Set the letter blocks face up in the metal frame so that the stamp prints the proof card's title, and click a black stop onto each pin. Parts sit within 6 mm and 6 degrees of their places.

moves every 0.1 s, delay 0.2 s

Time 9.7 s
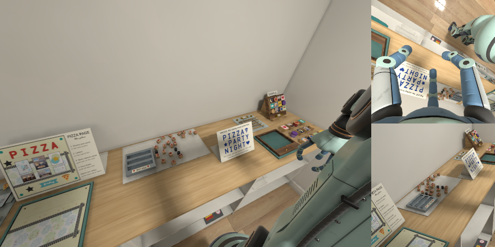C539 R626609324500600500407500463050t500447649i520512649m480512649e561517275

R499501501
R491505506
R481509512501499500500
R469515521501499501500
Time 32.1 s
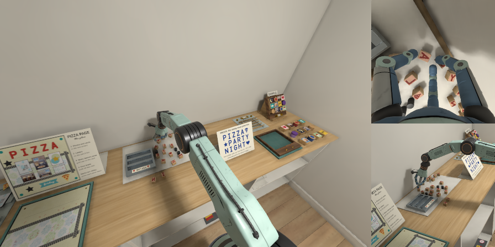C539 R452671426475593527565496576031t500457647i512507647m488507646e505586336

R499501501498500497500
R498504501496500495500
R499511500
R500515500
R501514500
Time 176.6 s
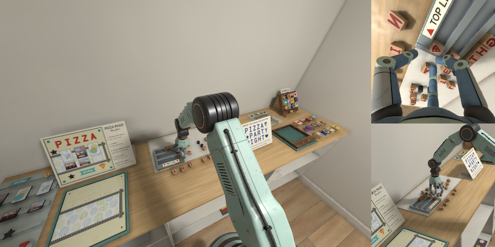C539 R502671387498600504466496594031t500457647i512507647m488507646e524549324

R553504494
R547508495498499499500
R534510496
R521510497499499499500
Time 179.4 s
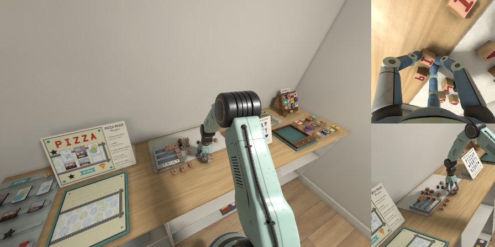C539 R533681383500600500463500593021t500465647i508506647m492506647e537551329

Ri498494497m502494496
hold
hold
R500492500
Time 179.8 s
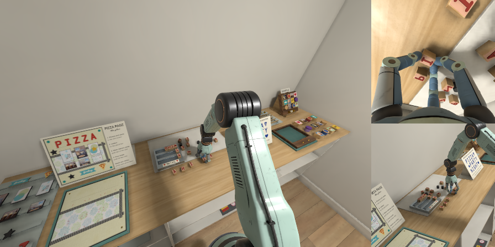C539 R533681383500600500463500593019t500466647i508506646m493506647e537551329

R500484500
R500476500
R498474500
R489478502
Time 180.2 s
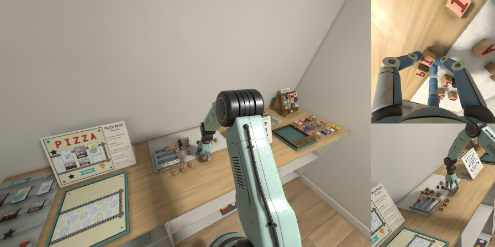C539 R533675383500600500463500593019t500466647i508505646m493505646e537547326

R478485505
R463490510
R451495513
R444499514
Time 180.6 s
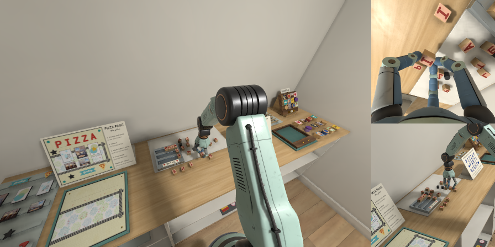C539 R523667386500600500463500593019t500466647i508505646m493505646e533545323

R439500515500501501500
R437500515
R436500516
R438501516500501500500
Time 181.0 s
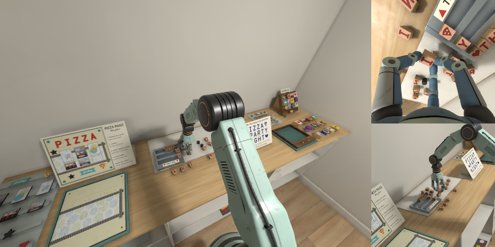C539 R498667392500600500464500593019t500466647i508505646m493505646e521553326

R437501515
R443501513
R452501512
R465502509
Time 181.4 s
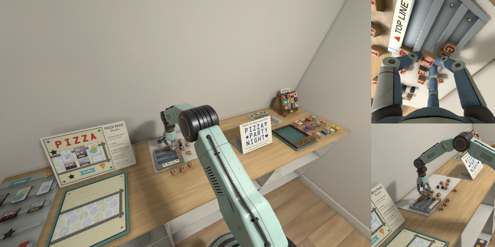C539 R472667399501600499465501594019t500466647i508505646m493505646e508568329

R477503506
R489502504501501501500
R496500501
R499500500
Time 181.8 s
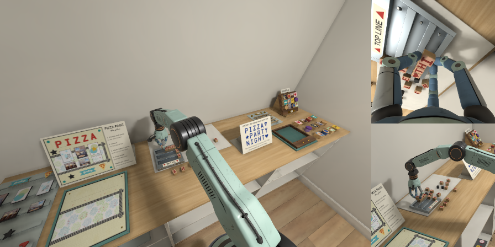C539 R461668402501600500465501594019t500466647i508505646m493505646e502578331

hold
hold
hold
hold
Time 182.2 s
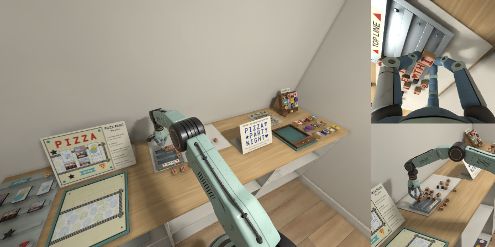C539 R460668402500600500466500594019t500466647i508505646m493505646e502577331

R500501500499499500500
R501503501497499501500
R501505501
R501505501
R500505500
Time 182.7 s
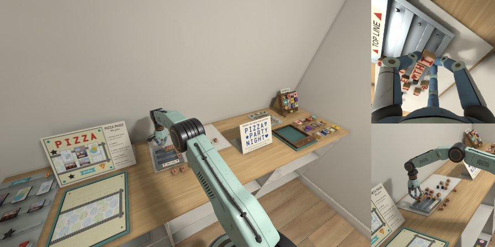C539 R461669402499600498465502594019t500466647i508505646m493505646e502580332

R500505500
R500505500
R500505500
R500505500
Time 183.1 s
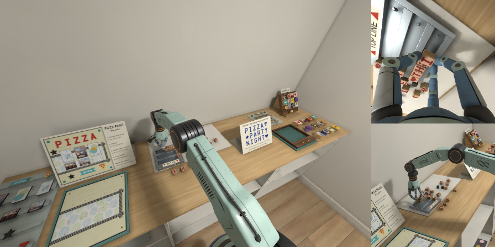C539 R461671402499600498465502594019t500466647i508505646m493505646e502581332

R500505500
R500505500
R500504500
R500504500
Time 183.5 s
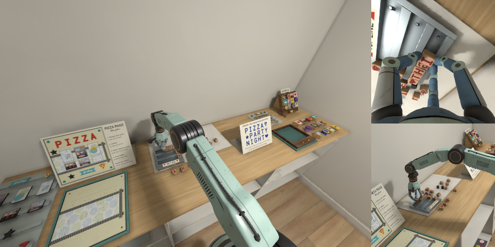C539 R461673402499600498465502594019t500466647i508505646m493505646e502582333

R501504501
R502504501
hold
R501502500
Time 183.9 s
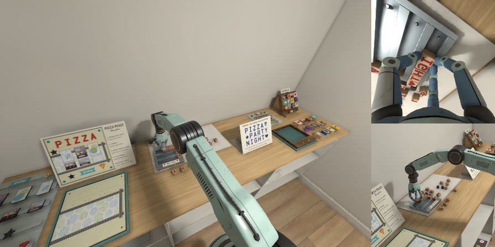C539 R461675402499600498465502594019t500466647i508505646m493505646e502583333

hold
hold
hold
Rt500485500i506503500m494503500
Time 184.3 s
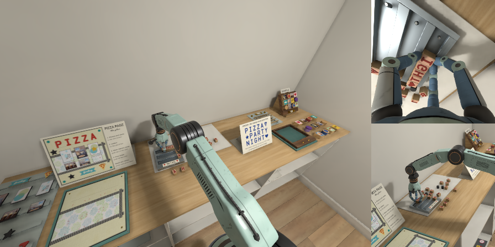C539 R461676402499600498465502594019t500466647i508505646m493505646e502583333

Rt500478498i509505499m491505499
Rt500478498
Rt500496500i503502501m497502501
Rt500508501i498499501m502499501
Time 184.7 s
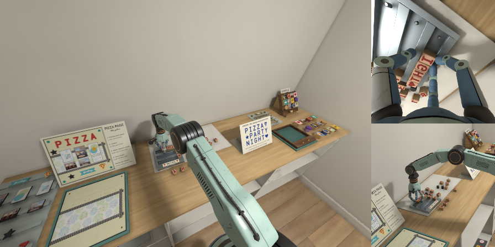C539 R461676402499600498465502594038t500449646i513508645m487508645e502583333

Rt500511501m503498501
Rt500508501i497498501
Rt500504500
Rm501499500
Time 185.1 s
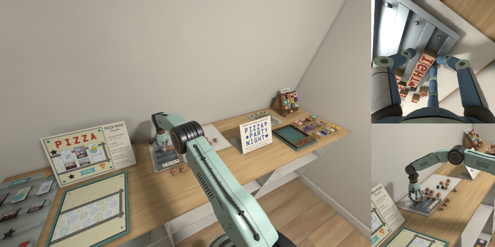C539 R461676402499600498465502594034t500455647i513508646m487508646e502583333

hold
hold
R500493500
R501488500499501500500
R504488501499508500500
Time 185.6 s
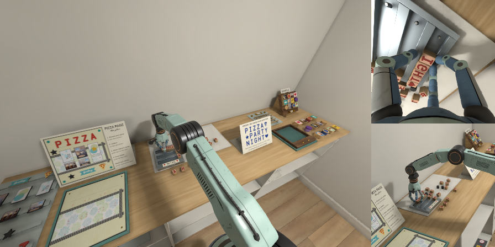C539 R461675402499600498465502594031t500457646i512507647m488507646e502582333

R509492502500517499500
R515494503500528499500
R520497504500537499500
R524499504500543499500
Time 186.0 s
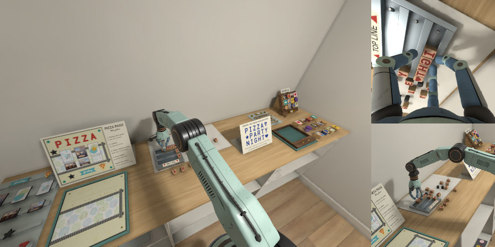C539 R465671403499600497488503599031t500457646i512507647m488507646e505579333

R526500504500547498500
R526500504500548498500
R526500505500549499500
R525500505500548499500
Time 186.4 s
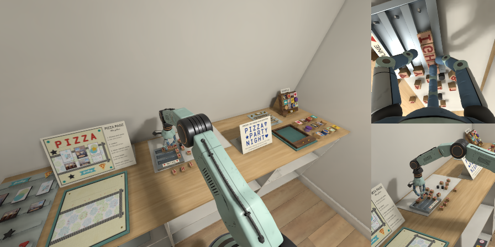C539 R476670405500600498554502584031t500457646i512507647m488507646e510574334

R526499504500548499500
R526500504500548499500
R527500505500549499500
R526500505500549499500
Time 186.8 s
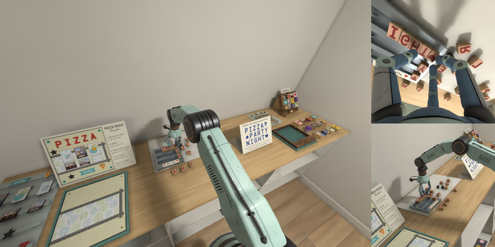C539 R487670406499600498596501528031t500457646i512507647m488507646e516570335

R525500504500548499500
R525501504500548499500
R525501504500547499500
R523504504500543499500
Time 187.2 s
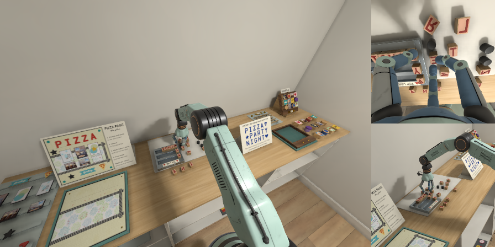C539 R497670408499600499593500464031t500457646i512507647m488507646e520568335

R520507504500537499500
R515506503500528499500
R510503502501519500500
R504501501501510500500
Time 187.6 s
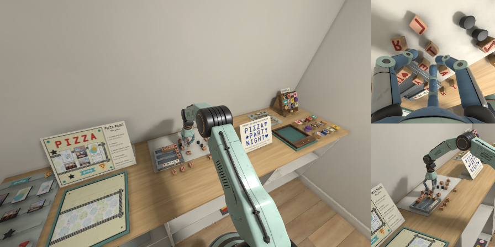C539 R507673410500600499553499415031t500457646i512507647m488507646e525568337

R501500500
hold
hold
hold
R501504499
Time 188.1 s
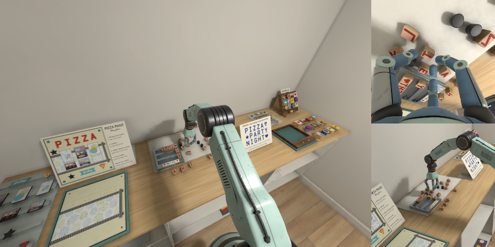C539 R508673410500600500546500411031t500457646i512507647m488507646e526568337

R501508498
R500511498
R500512499
R500510500
R500507500
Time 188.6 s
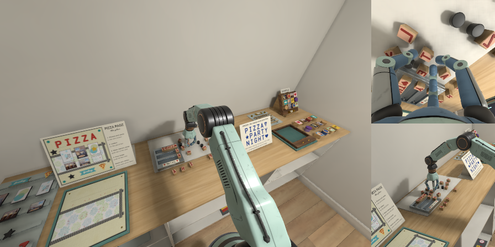C539 R508676409500600500546500411031t500457646i512507647m488507646e526569337

R500503500
hold
hold
Rt500509500i497498499m503498500
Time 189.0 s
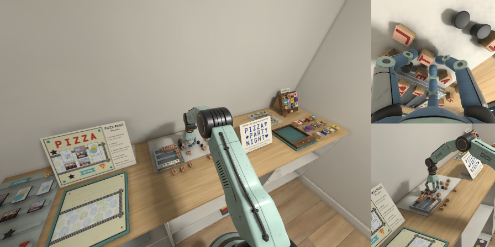C539 R508679409500600500546500411031t500457646i512507647m488507646e526570338

hold
Ri497498500
Rt500504500m502499500
Rt500505500i498498500m502498500
Rt500507500i497497500m503497501
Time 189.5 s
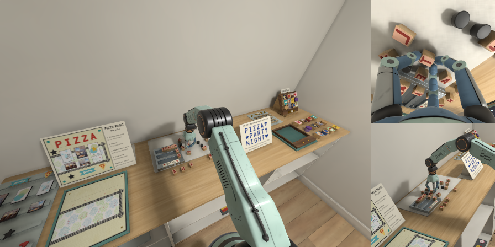C539 R508679409500600500546500411023t500464647i509506647m491506647e526570338

Rt500508499m503496500
Rt500509498i497496498m504496499
R500501500t500509497i498495497m503495497
Rt500509496i498495496m502495496
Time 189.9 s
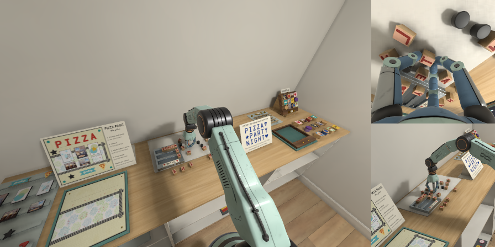C539 R508679409500600500546500411020t500466648i508506648m492506648e526570338

hold
hold
R500493500
R500486500
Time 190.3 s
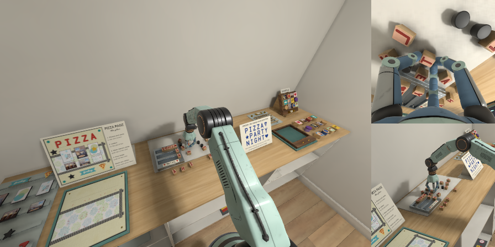C539 R508679409500600500546500411019t500466646i508506646m492506646e526570338

R500481500
R500479500499499500500
R497480500499492500500
R494486498500483500500
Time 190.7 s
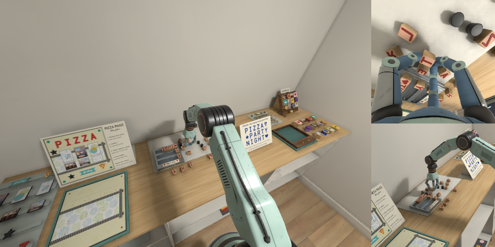C539 R508672409500600500546500411019t500466646i508506646m492506646e526566336

R491492495500473500500
R488494494500463500500
R486498493500457500500
R485500493500453500500
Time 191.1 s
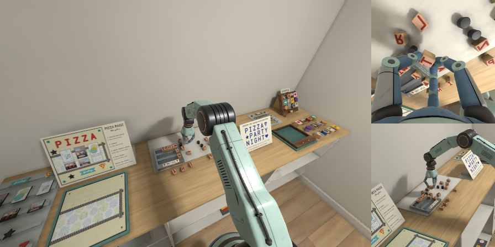C539 R505667408500600500576500436019t500466646i508506646m492506646e524564334

R484500493500451500500
R484500493500452501500
R484500493500452501500
R484500493500451500500
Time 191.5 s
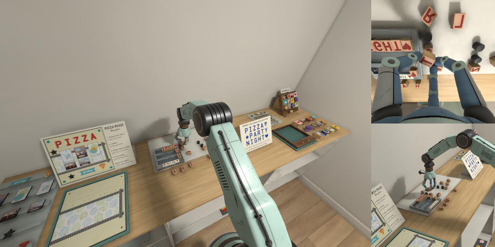C539 R498667405500600499600500501019t500466646i508506646m492506646e521563333

R485499493500452500500
R484500492500452501500
R484500492500451501500
R485500493500451501500
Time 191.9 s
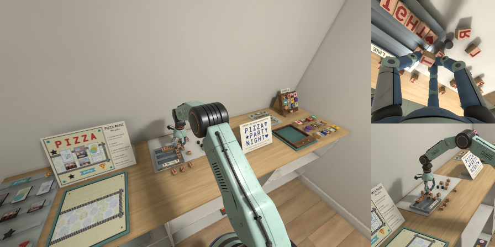C539 R491667402500600499574500567019t500466646i508506646m492506646e518562331

R484500493500451501500
R484501493500453500500
R486502493500456500500
R488502494500462500500
